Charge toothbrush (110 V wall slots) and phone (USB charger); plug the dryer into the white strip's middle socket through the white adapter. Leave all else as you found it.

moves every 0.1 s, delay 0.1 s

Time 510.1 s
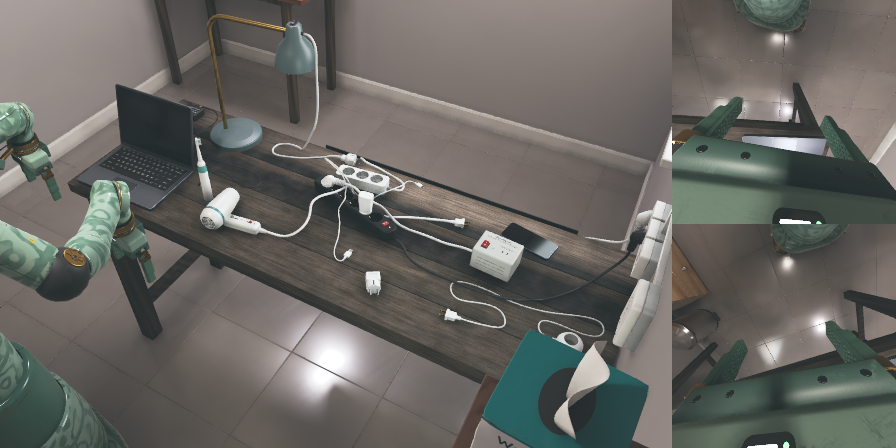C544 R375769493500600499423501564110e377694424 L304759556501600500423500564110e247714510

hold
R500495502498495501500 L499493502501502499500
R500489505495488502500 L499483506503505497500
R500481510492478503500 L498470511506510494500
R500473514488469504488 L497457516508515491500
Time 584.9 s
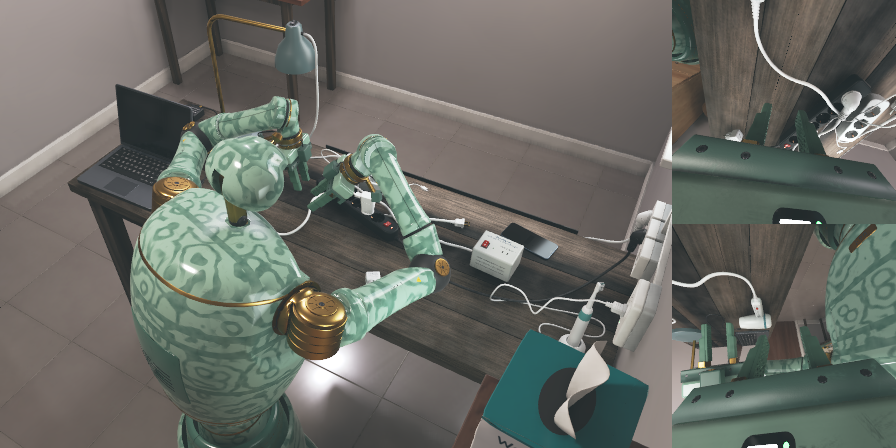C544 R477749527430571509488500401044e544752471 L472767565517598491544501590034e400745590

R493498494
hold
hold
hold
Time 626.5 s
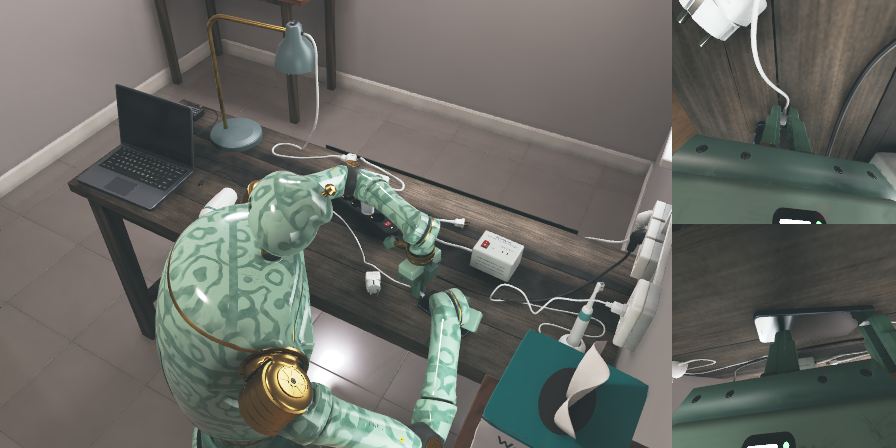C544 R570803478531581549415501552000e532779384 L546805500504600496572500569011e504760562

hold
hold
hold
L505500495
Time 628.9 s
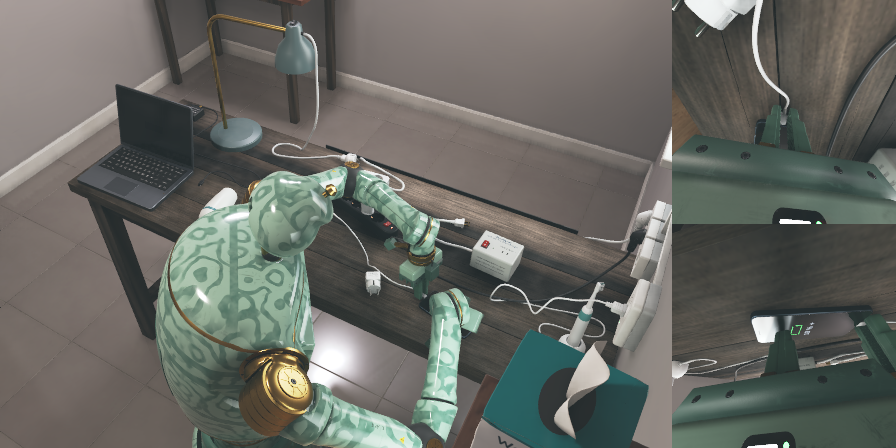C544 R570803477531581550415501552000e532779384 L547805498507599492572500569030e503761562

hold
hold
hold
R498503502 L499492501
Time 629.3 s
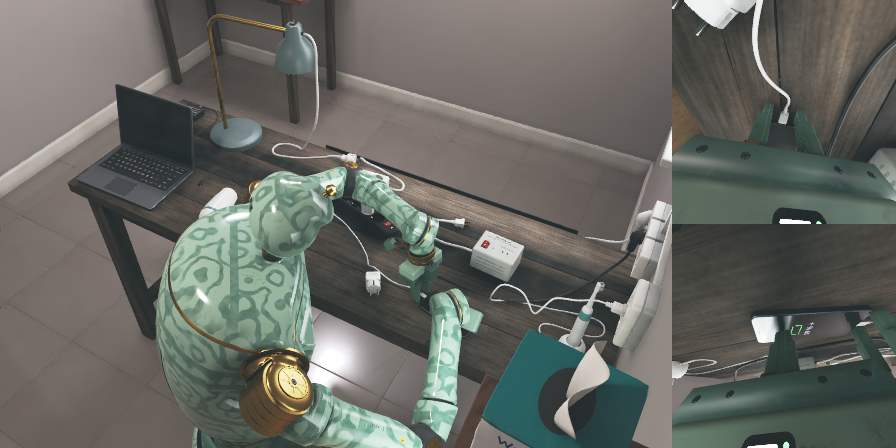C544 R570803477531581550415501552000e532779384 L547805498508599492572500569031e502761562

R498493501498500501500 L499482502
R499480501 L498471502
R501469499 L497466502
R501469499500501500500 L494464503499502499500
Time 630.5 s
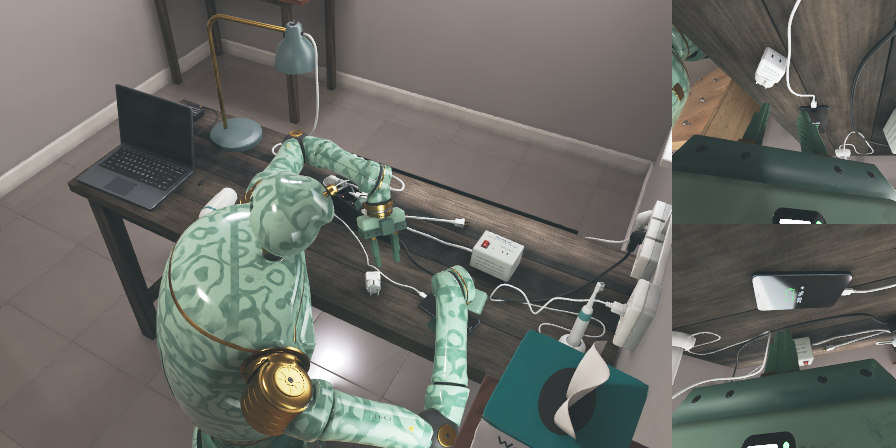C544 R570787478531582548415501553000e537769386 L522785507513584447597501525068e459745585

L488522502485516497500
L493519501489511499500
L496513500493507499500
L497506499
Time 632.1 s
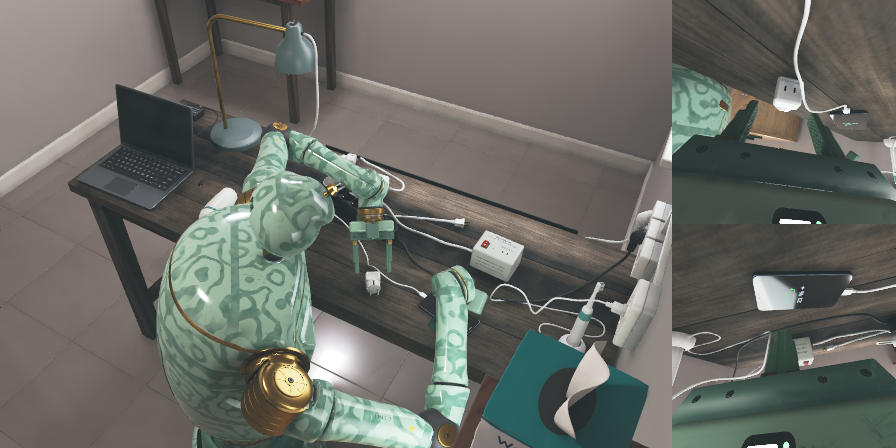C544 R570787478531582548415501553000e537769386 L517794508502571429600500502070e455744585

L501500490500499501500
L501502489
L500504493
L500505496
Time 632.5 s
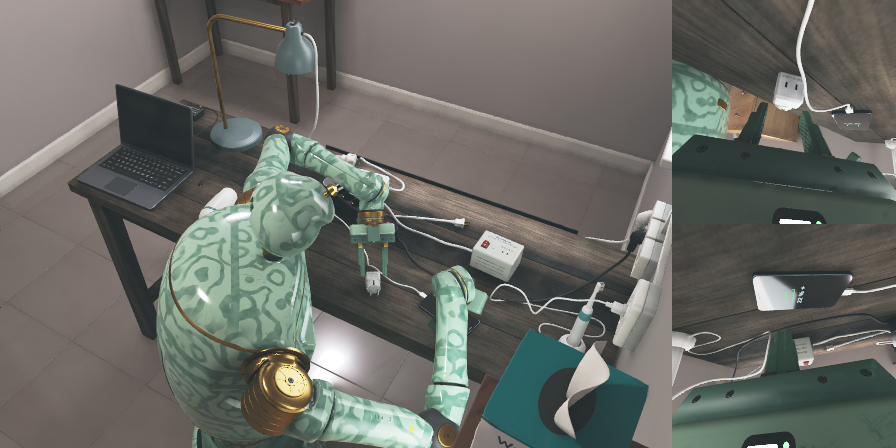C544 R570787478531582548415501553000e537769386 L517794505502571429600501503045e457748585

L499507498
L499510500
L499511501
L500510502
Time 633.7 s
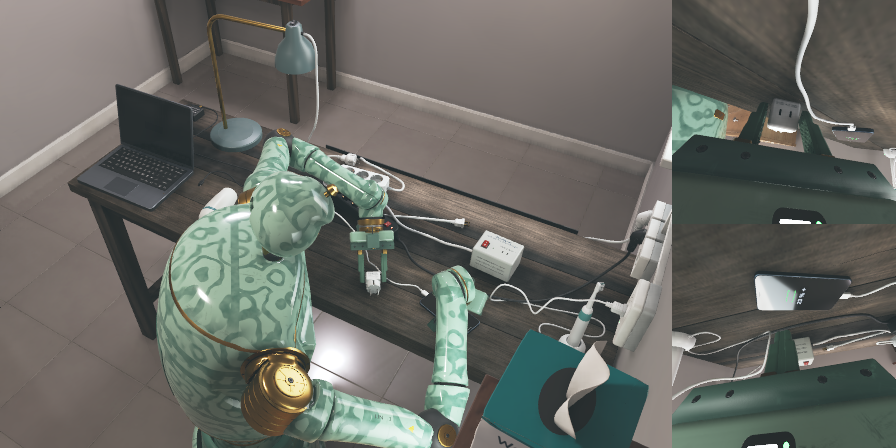C544 R570787478531582548415501553000e537769386 L517802508502571429600500503045e456749584

L499499500500500500460
L499499500500500500460
L500499500500500500463
hold
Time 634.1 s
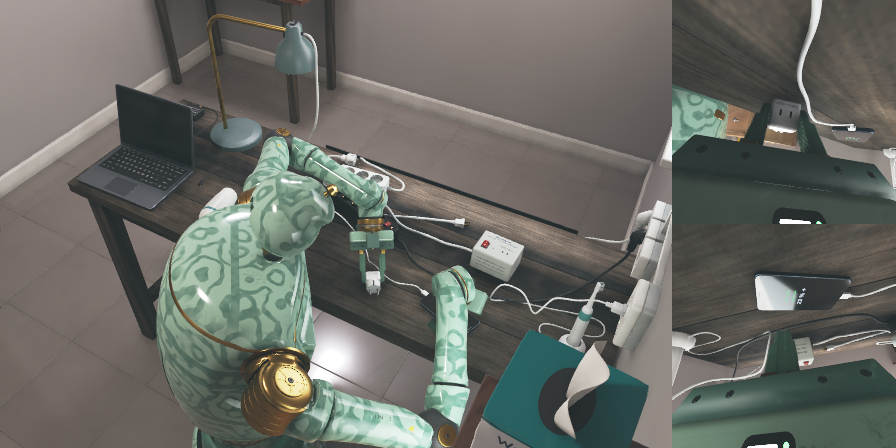C544 R570787478531582548415501553000e537769386 L517802508502571429600500503036e456748584

hold
hold
L499489500
L500477501501501500500
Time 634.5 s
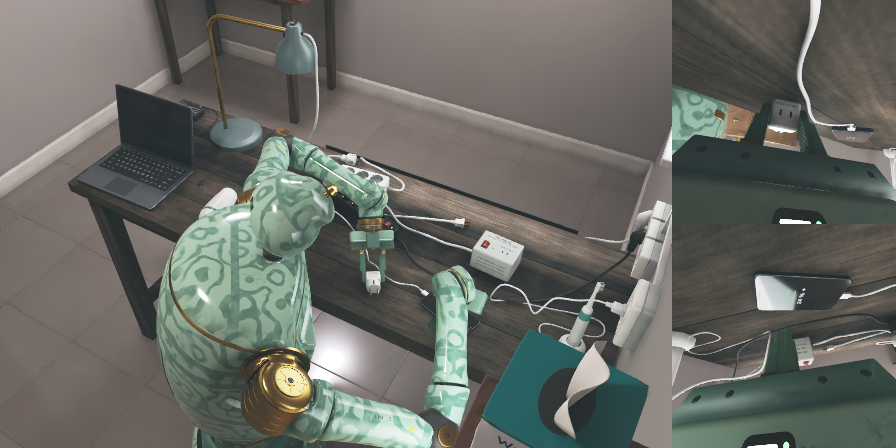C544 R570787478531582548415501553000e537769386 L517802508502571429600501503036e456748584

L503467507506504499500
L507462515511508499500
L513458527519513498500
L519457539526518497500
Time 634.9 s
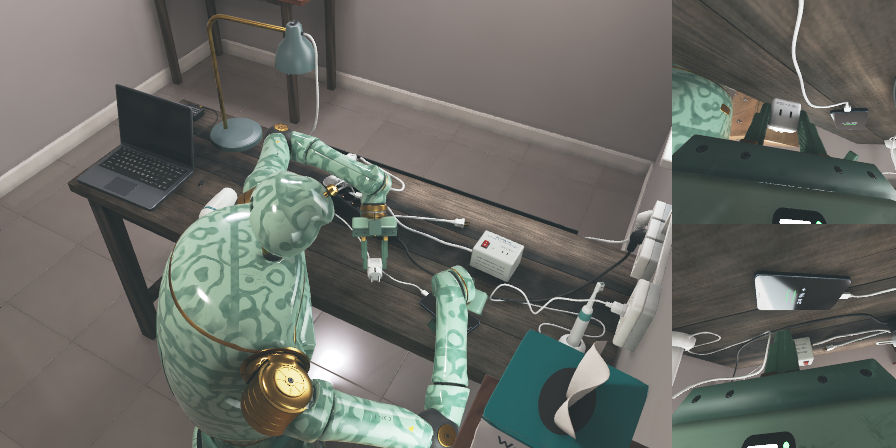C544 R570787478531582548415501553000e537769386 L519787512498578438600499495036e461746584

L522462551530520495500
L522469559531520492500
L521478565530520490500
L519485569529520488500
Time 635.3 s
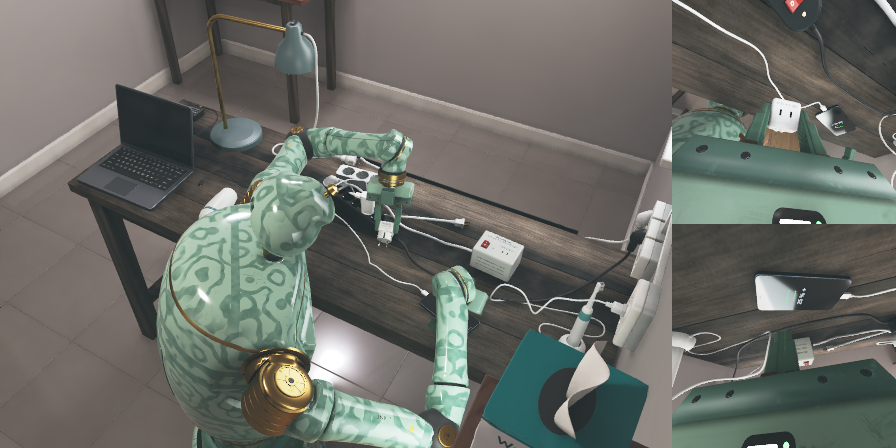C544 R570787478531582548415501553000e537769386 L528773534494597476594497467036e473744583

L513490572529520487500e484489505
L504493571529520485500
L493497562525518485500
L485499552521516486500
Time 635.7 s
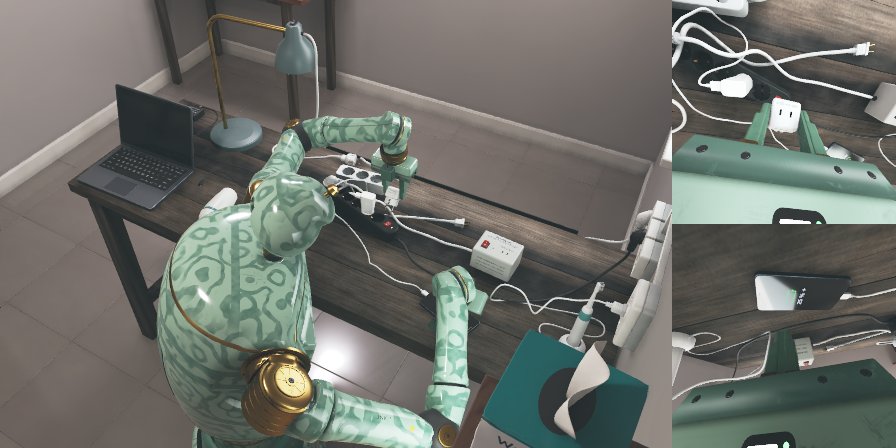C544 R570787478531582548415501553000e537769386 L533769563513598514580498441036e461739585

L482500545519516486500
L480503539517516485500e425442485
L477506536516516484500
L476509531513514484500
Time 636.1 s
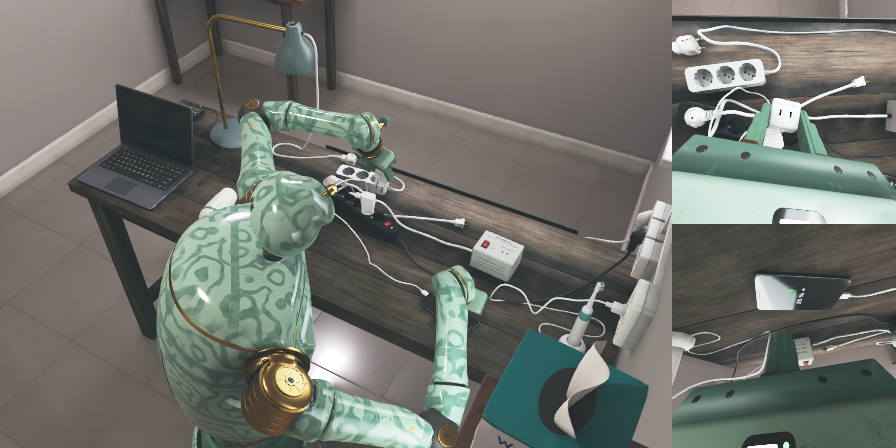C544 R570787477531582548415501553000e537769386 L526771581538587532566499424036e431719581

L476512525511513486500
L480511517508510489500
L486507510505507492500
L492504505503504496500
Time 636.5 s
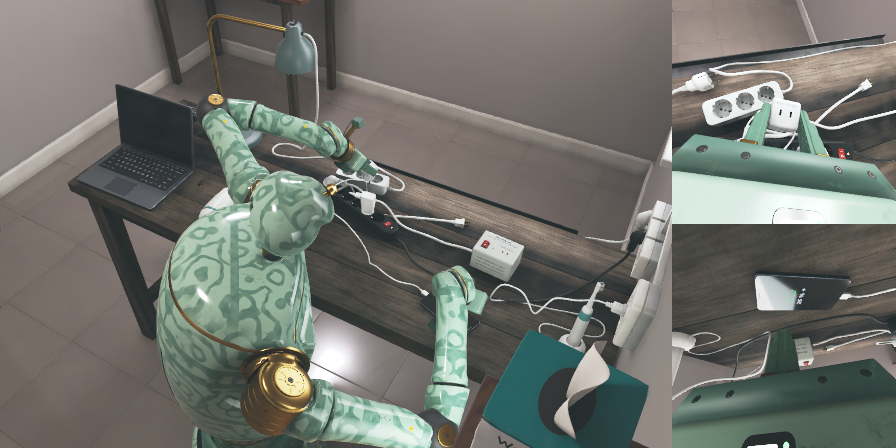C544 R570787478531582548415501553000e537769386 L518775591559573536552500415036e415715573

hold
hold
hold
hold
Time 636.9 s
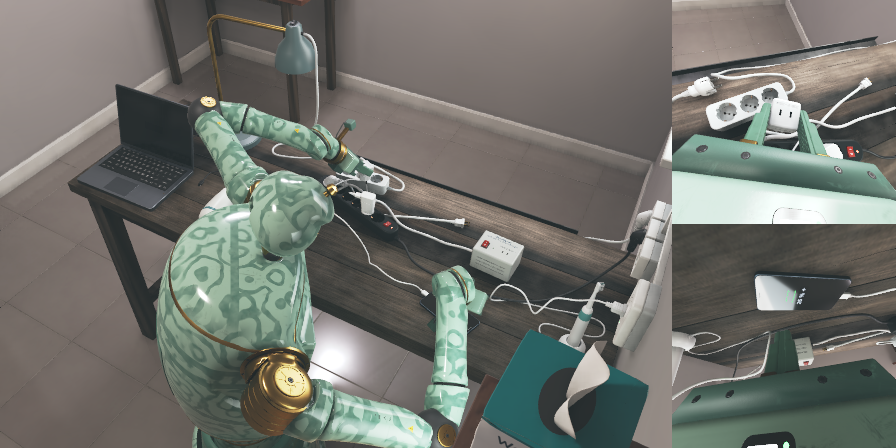C544 R570787478531582548415501553000e537769386 L516776592561571536550500414036e414715572

L499501508
L499502517
L498503525
L498504529500500499500e502502501
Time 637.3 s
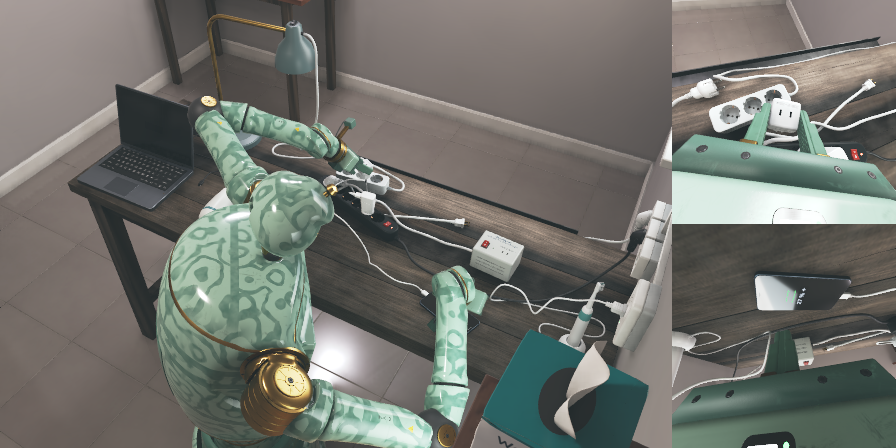C544 R570787478531582548415501553000e537769386 L516777596561571536550500414036e414714572

L498504531e503503502
L498504530e505502503
L498508520
L499513509
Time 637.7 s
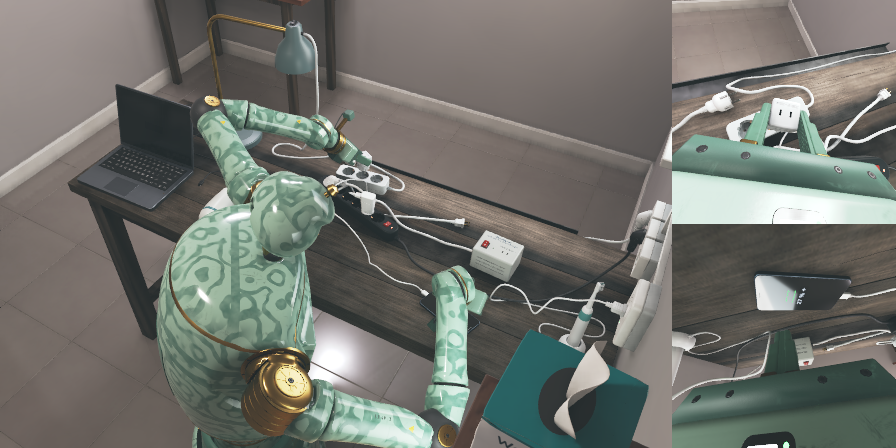C544 R570787478531582548415501553000e537769386 L516779609561570535550500414036e416715573

L500515503
L500515501
L499512500
L499509499
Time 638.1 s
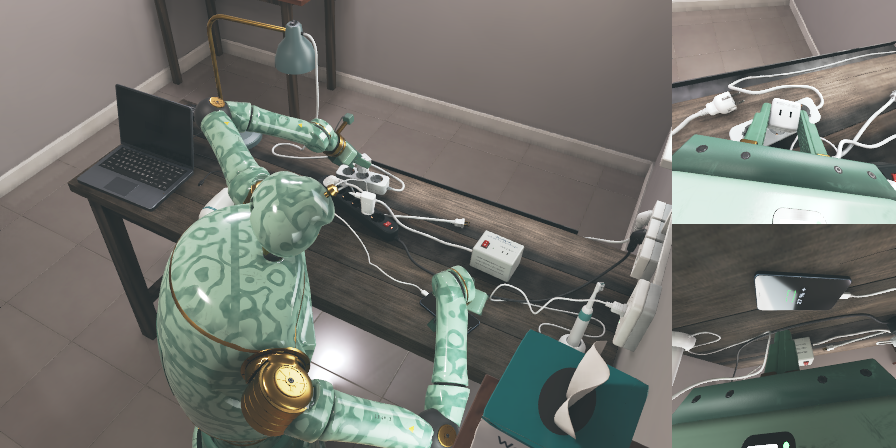C544 R570787478531582548415501553000e537769386 L516786610561570536550500414036e417718575

L499505499
hold
hold
hold
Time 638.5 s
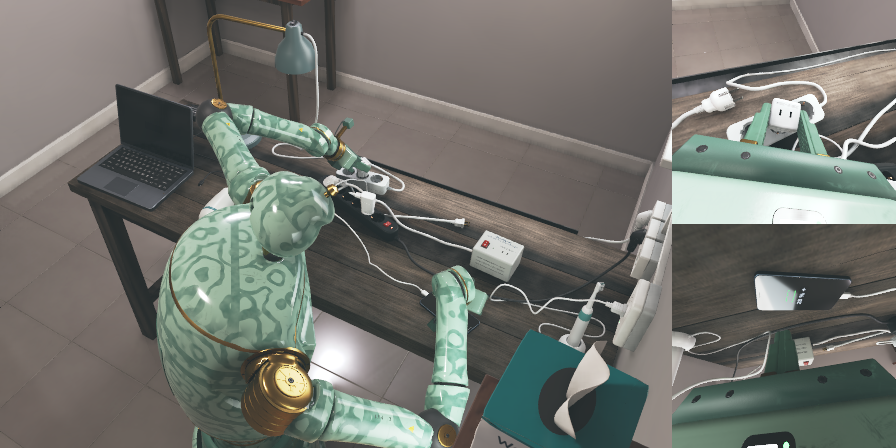C544 R570787478531582548415501553000e537769386 L516788610561570536550500414036e418718575

hold
hold
L500500500
hold
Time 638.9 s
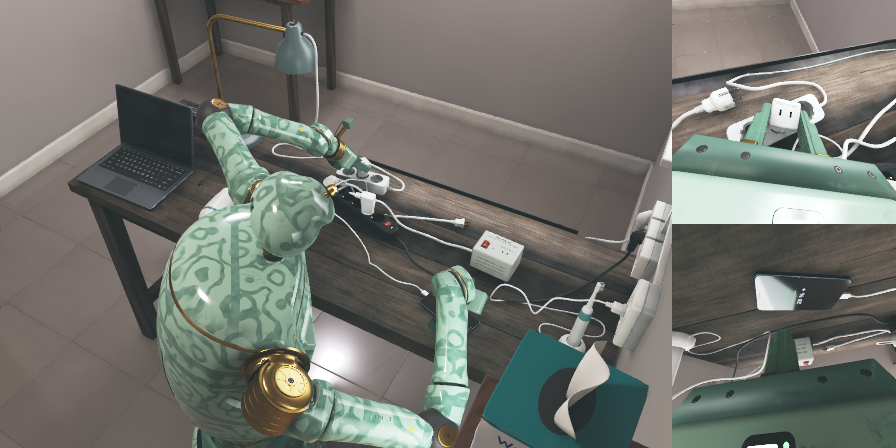C544 R570787478531582548415501553000e537769386 L516788610561570536550500414036e418718575

L500501499
L500503499
L500504500
L500505500
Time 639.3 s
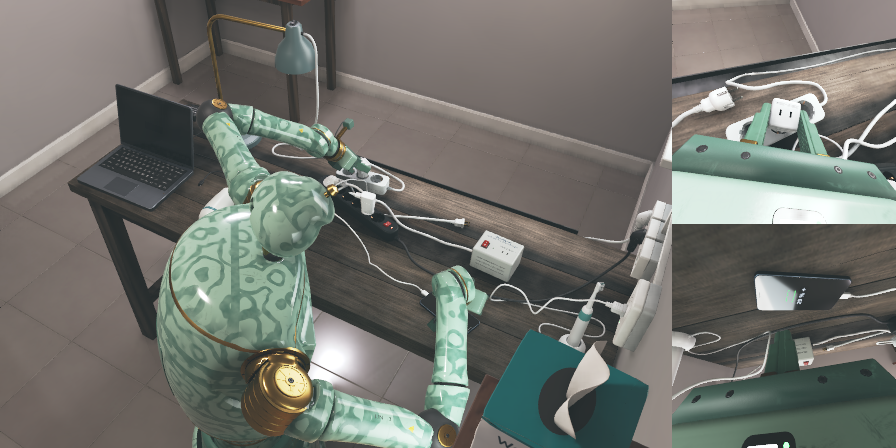C544 R570787478531582548415501553000e537769386 L516789610561570536550500414036e418719576

L500505500
L500505500
L499506500
L499508500
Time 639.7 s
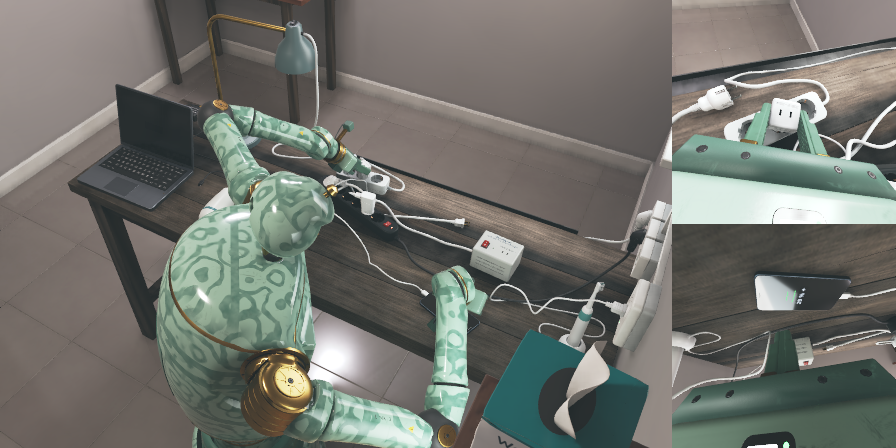C544 R570787477531582548415501553000e537769386 L516790610562570536551500414036e418720576

L500509500
L500509500499500501500
L500509500
L500511500
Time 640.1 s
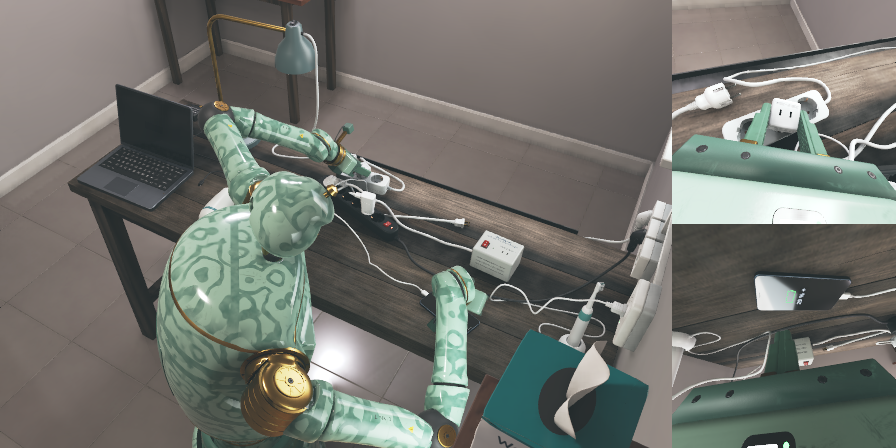C544 R570787477531582548415501553000e537769386 L516792610562570536551500414036e418721576

L500512500
L500514500
L500516500
L500518500
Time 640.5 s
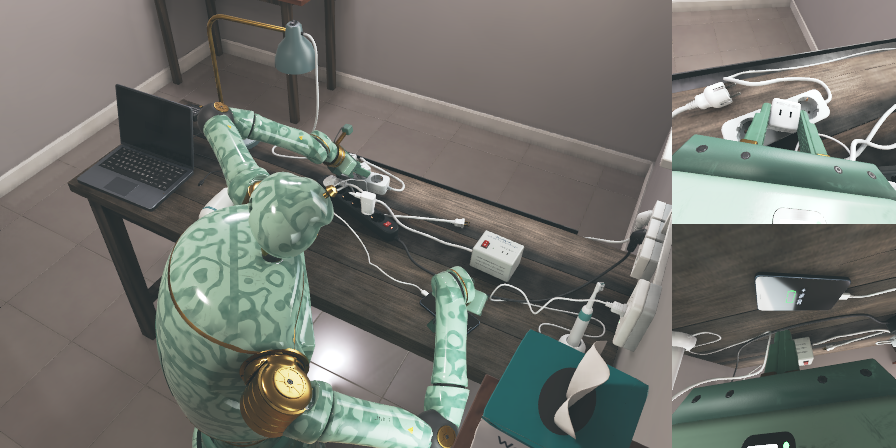C544 R570787477531582548415501553000e537769386 L516792610563569537551500414036e418722577

L500518500
L501501501500500500500
R501501502 L501501501498500502500
hold
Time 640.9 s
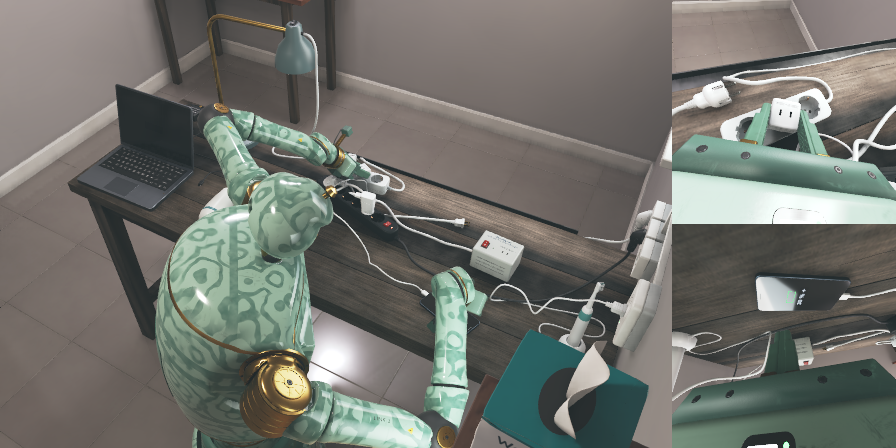C544 R570787478531582548415501553000e537770386 L516793610562569537551500414036e419721577

hold
hold
hold
L499502498
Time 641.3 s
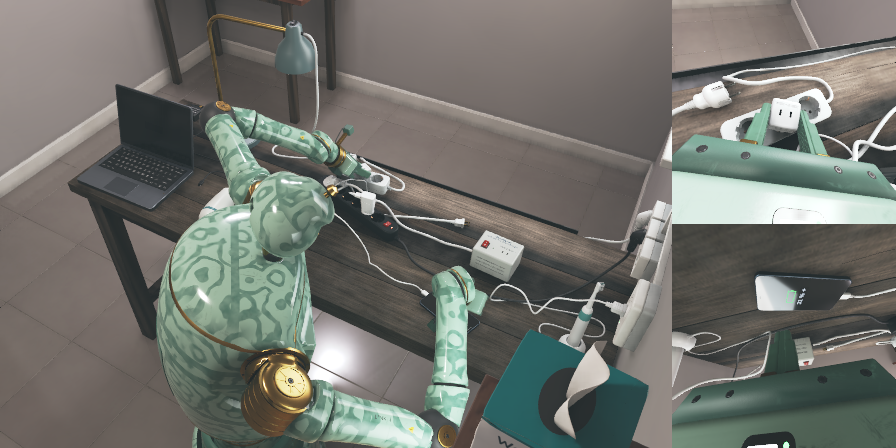C544 R570787478531582548415501553000e537769386 L516793610562570536551500414036e419721577

L499502498499501501500
L499503498
hold
hold
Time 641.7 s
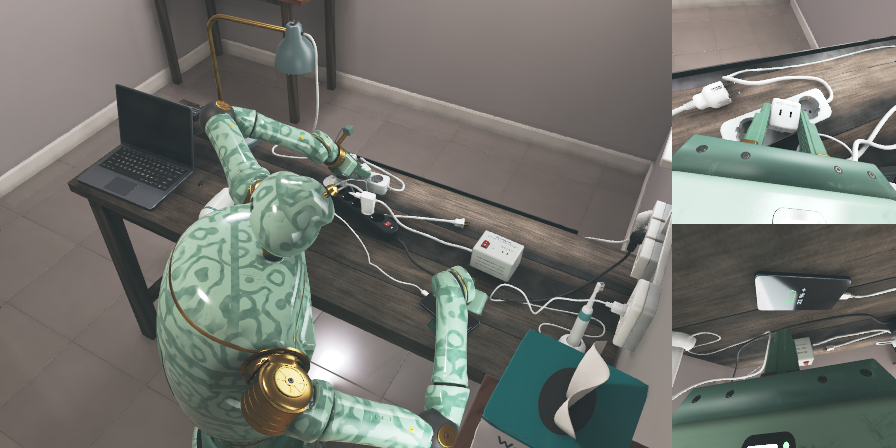C544 R570787477531582548415501553000e537769386 L516793610562570536550500414036e419721577

L500500500500500500500
hold
hold
hold
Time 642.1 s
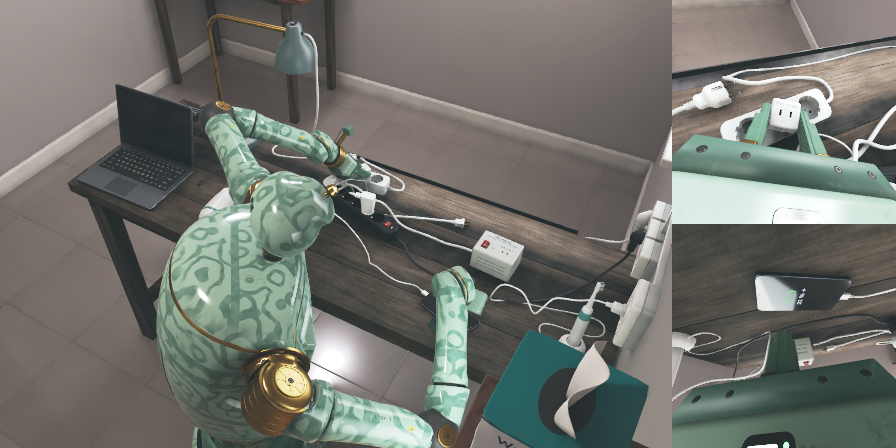C544 R570787478531582548415501553000e537769386 L516793610562570536551500414036e419721577

hold
hold
hold
hold
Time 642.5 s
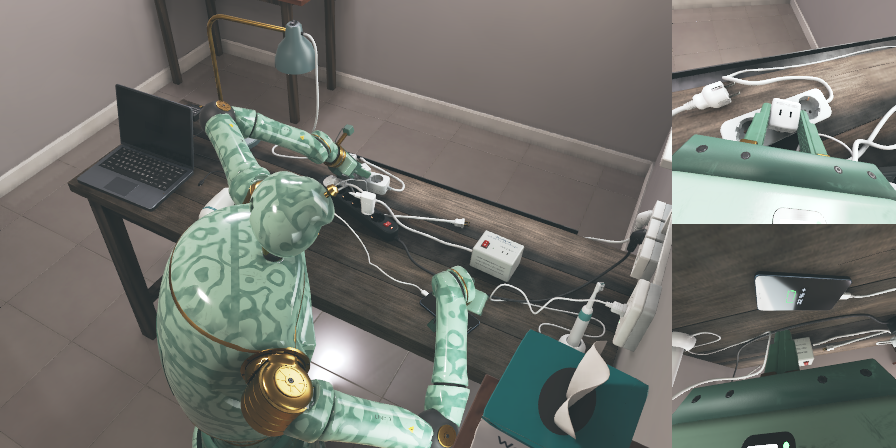C544 R570787478531582548415501553000e537769386 L516793610562570536551500414036e419721577

L500499500500500500520
hold
hold
hold
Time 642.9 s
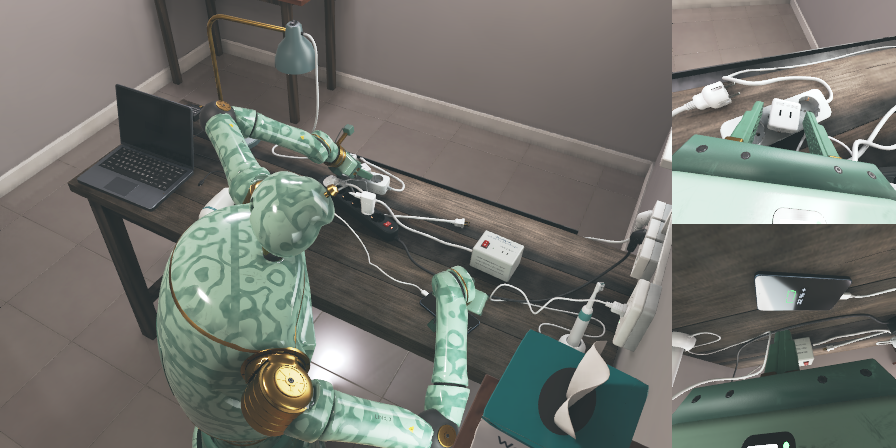C544 R570787478531582548415501553000e537769386 L516793610562570536551500414056e419721577

hold
hold
L493494495499500501500
L486487491
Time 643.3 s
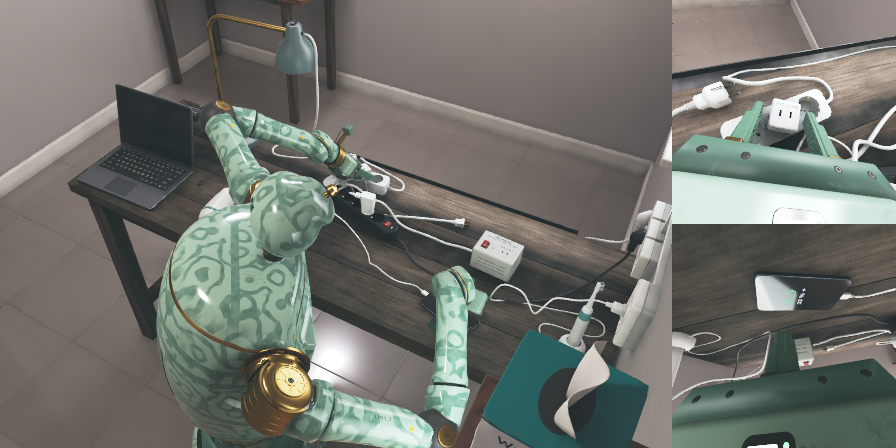C544 R570787478531582548415501553000e537769386 L516793610562570536551500414056e419720576

L482477489
L486470489499498500500
L501474488495488505500
L517483485490477509500e527498515
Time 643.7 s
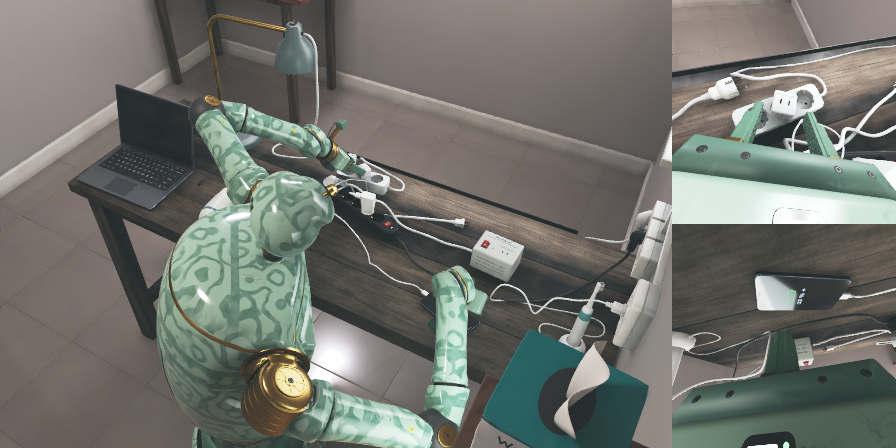C544 R570787478531582548415501553000e537769386 L510785606561571536552499414056e414713571

L527491482487470512500e546512527
L530494480485467512500e559524531
L530496478484466511500e565538529
L530498477483466508500
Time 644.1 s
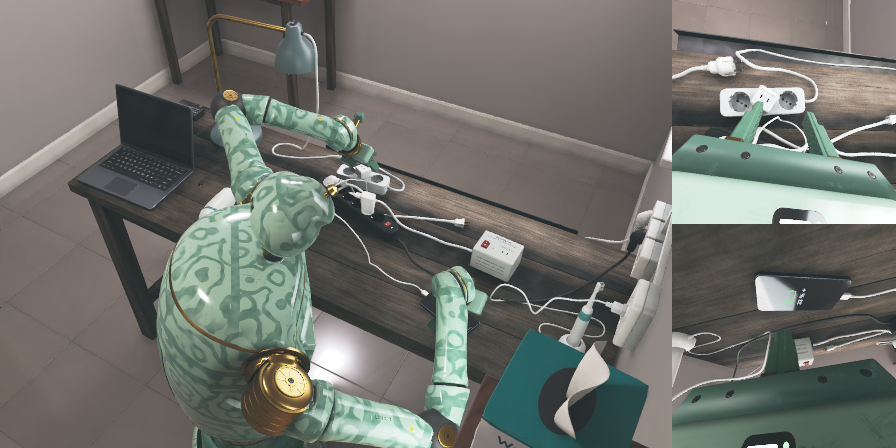C544 R570787478531582548415501553000e537769386 L521779598529587540584497446056e437720583

L532502477482465506500
L533504477481465504500e569567503
L535505475480465503500e566548494
L537503473480465501500
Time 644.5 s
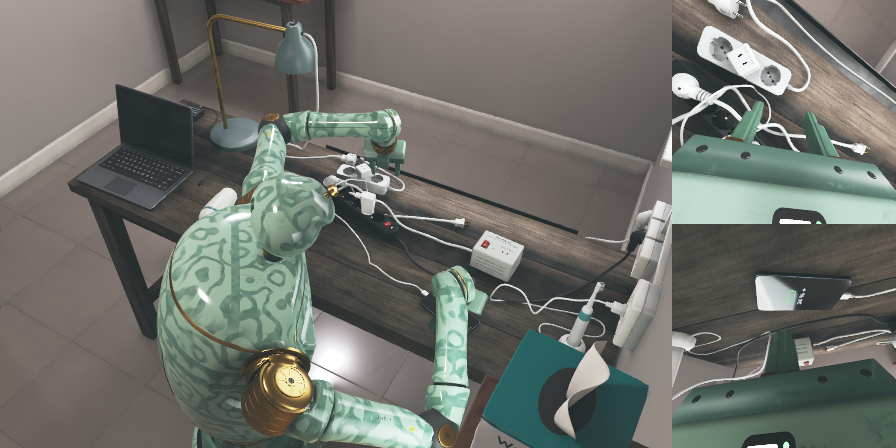C544 R570787478531582548415501553000e538770386 L534780588505597523600497494056e464744584

L538503473481465498500
L538504474482465495500
L538506475482465493500
L538509476483465490500
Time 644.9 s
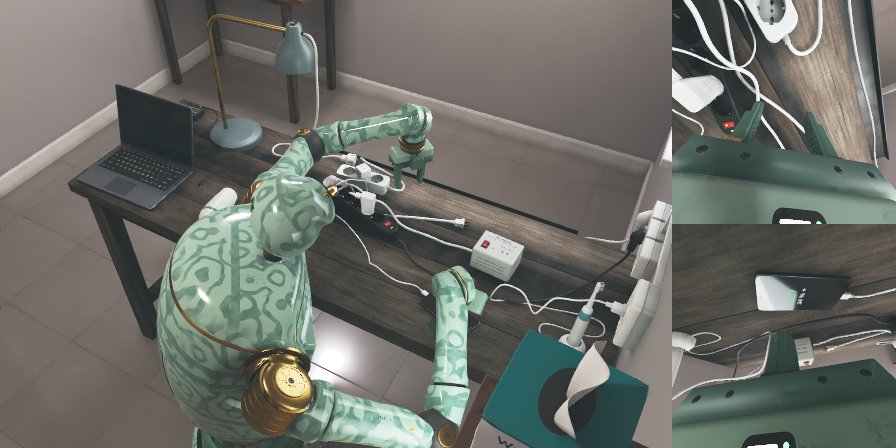C544 R570787478531582548415501553000e537770386 L549781577502600496590500544056e480748580

L539514479486465487500
L538518482488466484500
L538520484490465482500
L537520486492465481500e490525496
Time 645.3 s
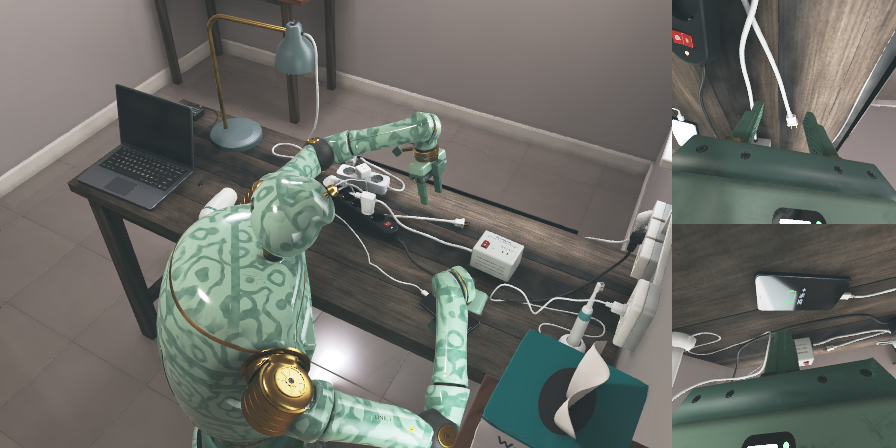C544 R570787478531582548415501553000e537770386 L563787569521596482563500578056e481753578

L534517488494469482500
L528514490495474484500
L520510494496482488500
L512506496498488492500
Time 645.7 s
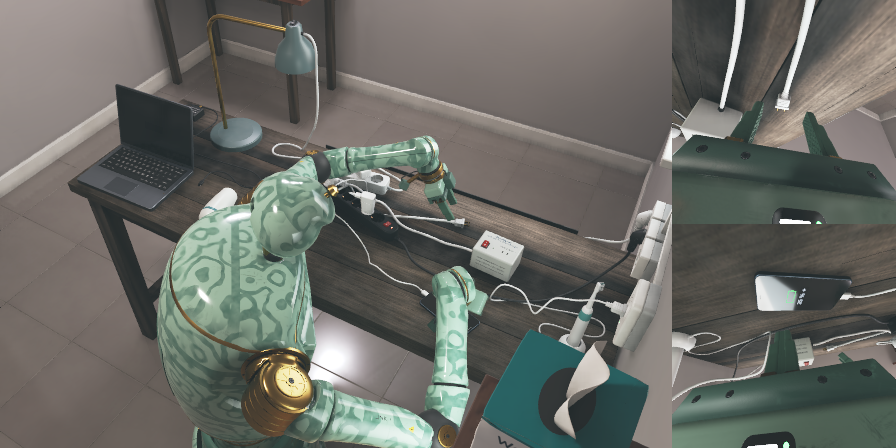C544 R570787478531582548415501553000e537770386 L578795563551585490519501598056e479764575

L506502499500494495500
L502500499500498498500
hold
hold
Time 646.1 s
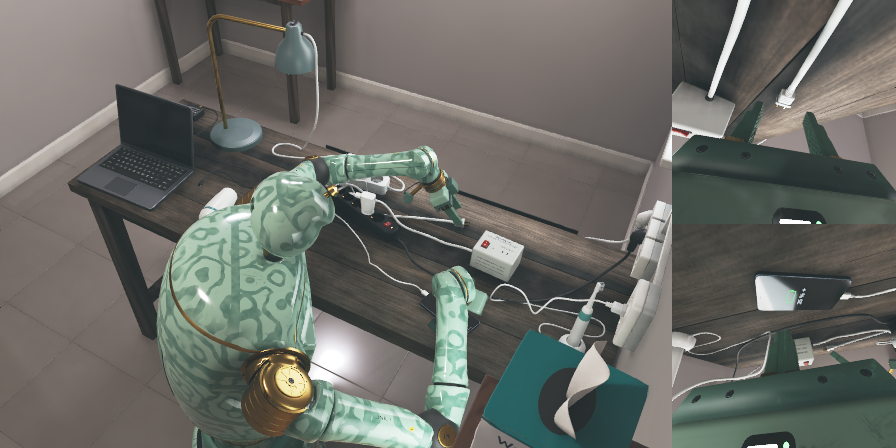C544 R570787478531582548415501553000e537770386 L581796562556582493511501599056e479765575

L499500500
L497500502 B500500498
L495499505500499500500 B500500496
L492499508500498500500 B500500492
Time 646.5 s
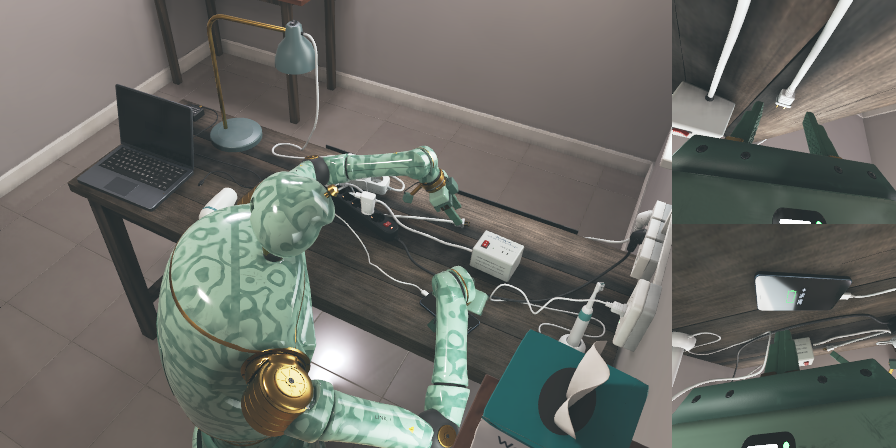C544 R570787477531582548415501553000e537770386 L581796562556582493511501599056e479764575

L489499512500497500500 B500500488
L487500514500497500500 B500500485
L485499517500497500500 B500500483
L482499520500496500500 B500500481
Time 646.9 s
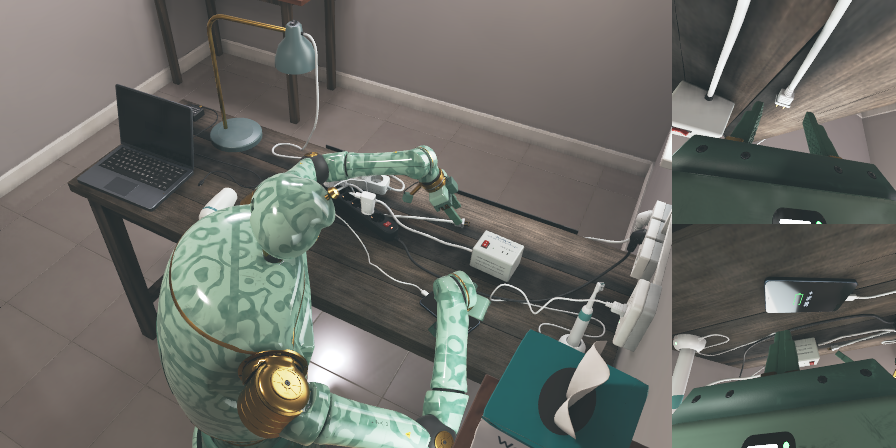C544 R571787472533582547417501556000e535770382 L581796562556582493511501599056e478762577

L481499521500496500500 B500500479
L480499521500496500500 B500500477
L480499522500495500500 B500500476
L480499522500495500500 B500500477
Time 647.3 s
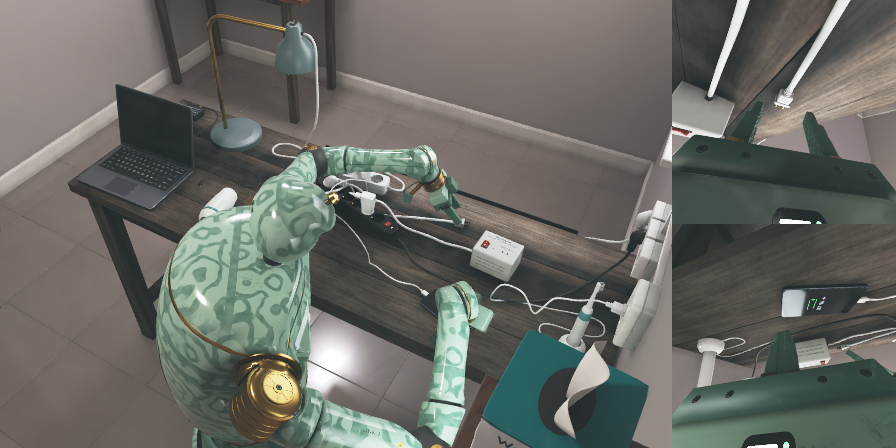C544 R573787465535582545420501560000e532770377 L580796563556582493511501599056e478757578

L480499521500496500500 B500500478
L481500520500496500500 B500500479
L484500518500497500500 B500500481
L486500516500497500500 B500500484
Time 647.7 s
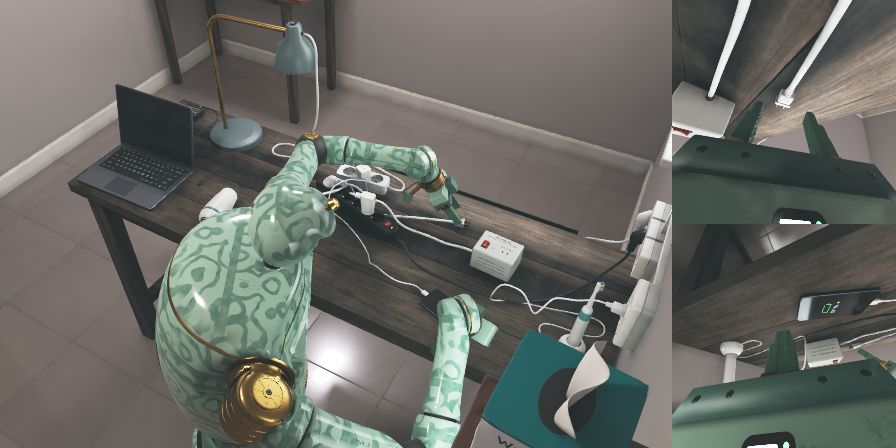C544 R574787455538582542425501566000e526770370 L580796563557582493510501599056e478745580

L488499513500497500500 B500500486
L490499510 B500500489
L493499506500499500500 B500500493
L496500503 B500500497
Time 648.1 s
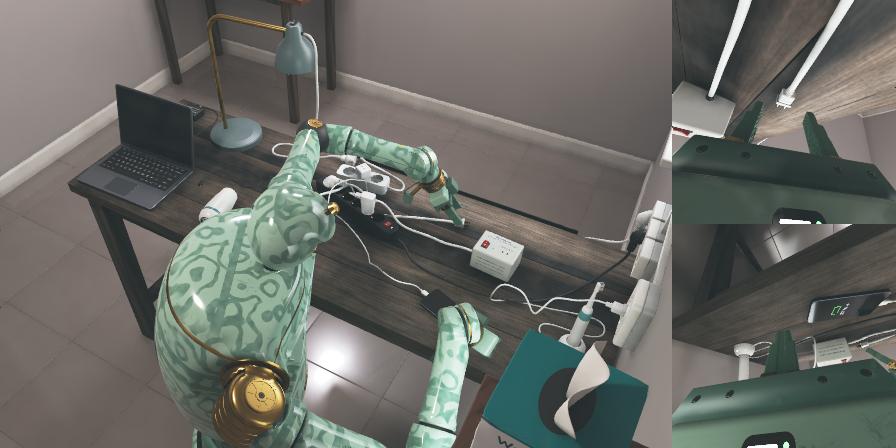C544 R574787450540582541427501569000e523770367 L581796563557582493511501599056e479736579

hold
hold
L500499500
hold
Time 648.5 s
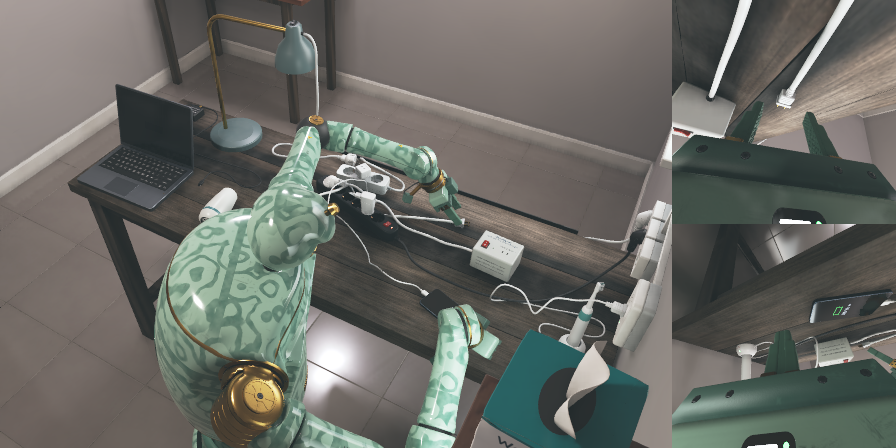C544 R574787449540582541428501569000e523770367 L580796563557582493511501599056e480735579

hold
L501498498500504500500
L502497497501508500500
L502497497501508500500
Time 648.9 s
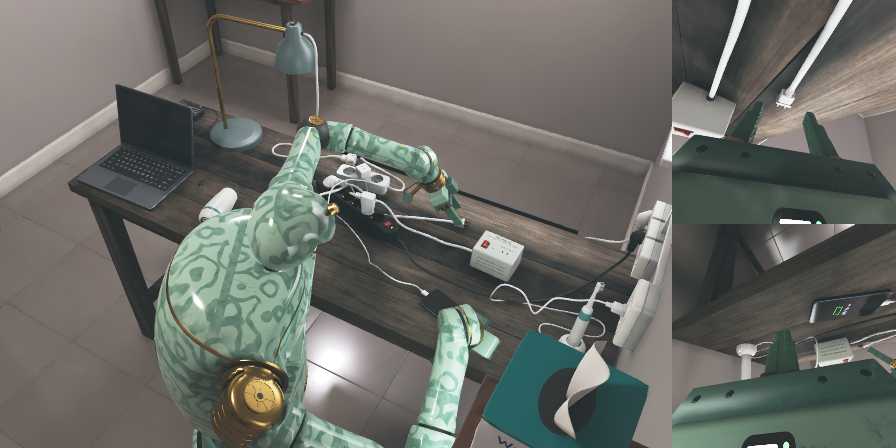C544 R574787449540582541428501569000e523770367 L581796562556582491515501599056e480736579

L502497498501506499500
hold
L500499500500501500500
hold
